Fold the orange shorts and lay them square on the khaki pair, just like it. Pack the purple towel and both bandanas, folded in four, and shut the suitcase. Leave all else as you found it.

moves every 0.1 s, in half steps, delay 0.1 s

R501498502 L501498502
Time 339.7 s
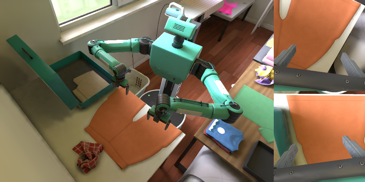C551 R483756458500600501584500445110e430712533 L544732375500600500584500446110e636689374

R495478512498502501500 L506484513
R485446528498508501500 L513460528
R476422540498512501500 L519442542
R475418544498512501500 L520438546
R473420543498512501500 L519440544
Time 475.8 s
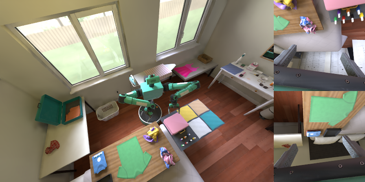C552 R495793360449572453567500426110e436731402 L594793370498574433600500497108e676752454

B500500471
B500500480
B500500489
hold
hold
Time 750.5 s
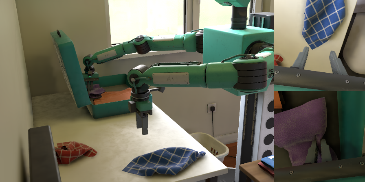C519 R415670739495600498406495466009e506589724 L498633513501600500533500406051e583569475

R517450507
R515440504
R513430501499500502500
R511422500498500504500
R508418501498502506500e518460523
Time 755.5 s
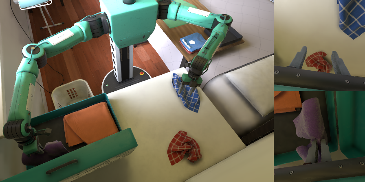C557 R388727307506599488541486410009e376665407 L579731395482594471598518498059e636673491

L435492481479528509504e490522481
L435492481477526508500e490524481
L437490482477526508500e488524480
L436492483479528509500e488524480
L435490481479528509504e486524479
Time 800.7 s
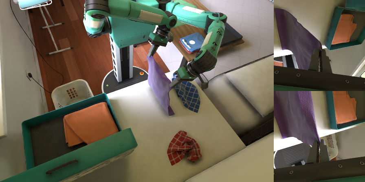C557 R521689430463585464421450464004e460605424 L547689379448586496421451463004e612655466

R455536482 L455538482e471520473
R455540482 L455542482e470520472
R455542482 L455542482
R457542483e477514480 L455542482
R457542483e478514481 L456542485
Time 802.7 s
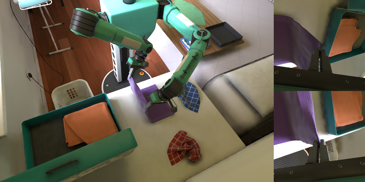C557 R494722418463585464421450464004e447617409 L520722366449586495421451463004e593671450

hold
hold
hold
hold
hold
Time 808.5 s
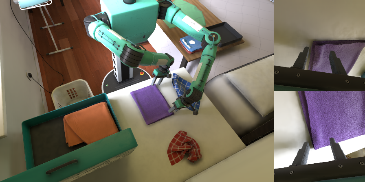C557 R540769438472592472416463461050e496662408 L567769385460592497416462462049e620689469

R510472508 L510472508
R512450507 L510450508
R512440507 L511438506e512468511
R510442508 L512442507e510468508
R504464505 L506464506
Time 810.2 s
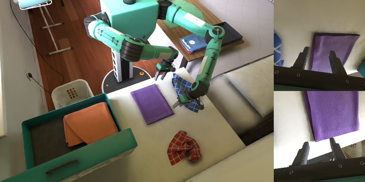C557 R544755441472592472416463461050e496654410 L571755387460592497416462461049e624682473

R458488486509476491500 L493486533509476491500
R447484480511470488500 L492480539513470489500
R447484480511468488500 L491480541513470489500
R449486481510468490500 L494482540513470489500
R451486482510470490500 L496482541512470491500e503464506
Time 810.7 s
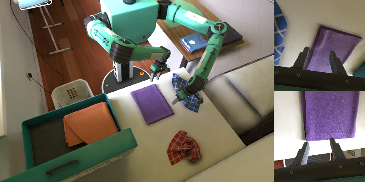C557 R535753437484595475423472443050e482650402 L570752394467594497423471443049e627676476

R450484484512470491500 L494482540514470492500
R448484483512470491500 L494480540514470492500
R448486483510470490500 L493482542513470489500
R448486483510470490500e398494478 L495482543513470489500
R448484483510470490500e393498483 L493480542513470489500
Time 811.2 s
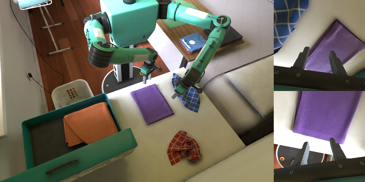C557 R522750432500598482440485421050e458648394 L569748404476597500440485421049e628666480

R448484483510470490500e390500488 L494480540512472491500
R448484483513470489500e387506495 L494482540514472492500
R451488485512470491500e395510500 L491484541514470492500
R467498489507470495500e429512500 L479496539508470493500
R483508493501470498500e464510499 L468510537502470496500
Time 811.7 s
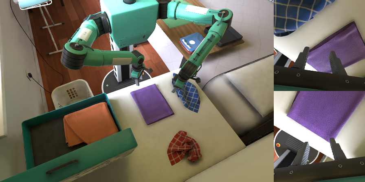C557 R508746427512599494463499407050e429648392 L567744415483598506463499407049e628658482

R491514495500470500500e485512499 L465518535501470498500
R493516496500470500500 L463520534500470500500
R491516495500470500500 L460518535500470500500e490490490
R489516494500470500500 L460518535501468498500
R489514494500470500500 L461518534501468498500
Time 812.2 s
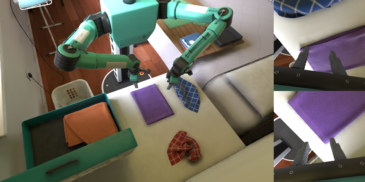C557 R505750425514599499490500400050e423651391 L558748423484599502490501401049e627656482

R491516495500470500500 L463520534501470498500
R491516495498470499500 L463518534498470499500
R491516495498470499500 L463516534498470499500
R489514494500470500500 L462518536501470498500e478490479
R491514495500470500500e488520498 L463518534501468498500
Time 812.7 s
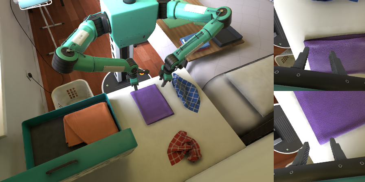C557 R503754423514599502515500401050e420654391 L549753431485599498515500401049e624654478

R491514495500470500500e482534495 L461518534501468498500
R491514495500470500500 L464516533500472500500
R492510498500482500500 L477512522500482500500
hold
hold
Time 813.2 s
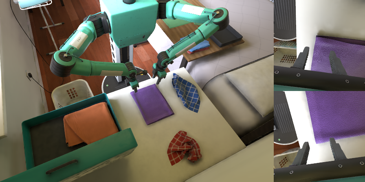C557 R500758422513599507542501409050e417659390 L539758439487599495541501409049e618652472

hold
hold
hold
R502498501 L501498503
R504498502 L504500502
hold
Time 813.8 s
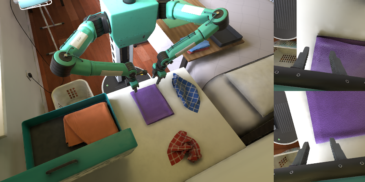C557 R501758422513599506541500409050e417659390 L539758439487599495542501409049e618652472

hold
L499498502
hold
R498512504496500498500 L499510502496500498500
R496534503492500498500 L497534501493498496500
R495552504490500497500e508548490 L497552501489498494500
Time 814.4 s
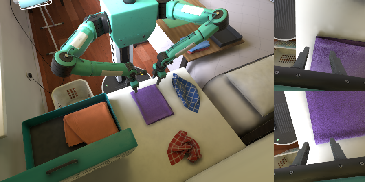C557 R501760422514599505541499409050e417660390 L540760439488599493542499409049e618653472

R496558503489500496500e500570491 L498556499487498495500
R496550503491502495500 L498548499490500497500e504556489
R498536504495502497500 L497534501e513556498
R501524503 L502524501498498499500e507544499
R501522503 L501522503
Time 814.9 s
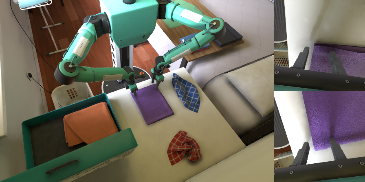C557 R500772422516599498540491409050e418672388 L539772439491599487542492410049e617664467

R499518502 L499516502
L499508502
hold
hold
R499504502500500500494 L501504503500502500494
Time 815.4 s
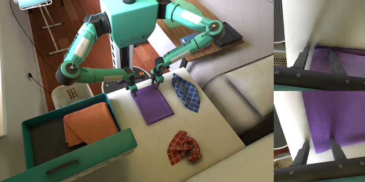C557 R500775422516599497541491409050e419675388 L539774439492599486543491410049e617668467

hold
hold
hold
R499504502502500501493 L499504502502500501494
hold
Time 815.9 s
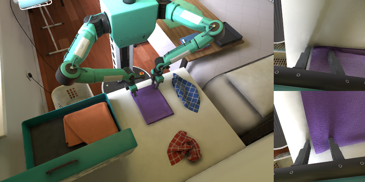C557 R500775422517599497541490409037e418675388 L539774439492599485542490410038e617668467

hold
hold
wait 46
R499504502502500501490 L500506504502500501490
R499504502502500501490 L500506504502500501490
R498504504502500501503
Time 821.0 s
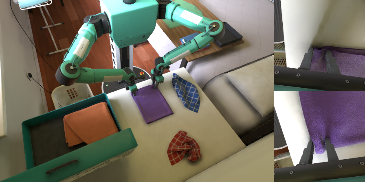C557 R500775422517599497541490409028e418675388 L539774439492599485543490410028e617668467

L500506504502500501503
R499504502502500501490 L500506504502500501496
R499504502502500501490
hold
R498504504501500503504
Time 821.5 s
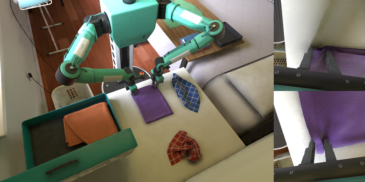C557 R500775422517599497541491409022e418675388 L539774439492599485542490410031e617668467

L501506503502500501490
hold
hold
L499506506502500501503
hold
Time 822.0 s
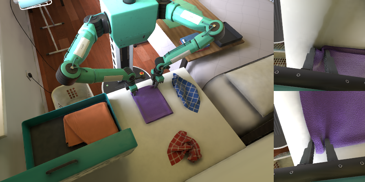C557 R500775422516599497541491409026e419675388 L539774438492599485542490410022e617668467

hold
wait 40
R499504502500500500490 L501506503502498501490
R499504502500500500490 L501506503502498501490
R498504504502500501496 L500506504503500499490
L499506506503500499503
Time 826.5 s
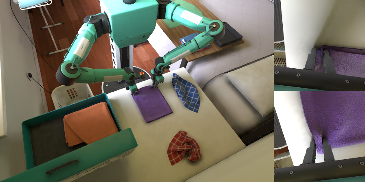C557 R500775422517599497541490409017e419675388 L539774438491598485543490410016e617668467

hold
L500506504502500501500
R497504501502502501492 L501506503502500501490
L501506503502500501490
hold
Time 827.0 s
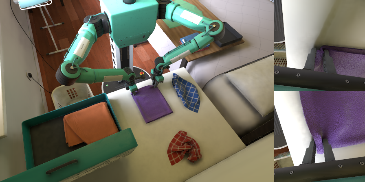C557 R500775422517599497541491409015e419675388 L539774439492599485543490410012e617668467

hold
R498506504500500500493 L500506504502500501495
hold
hold
hold
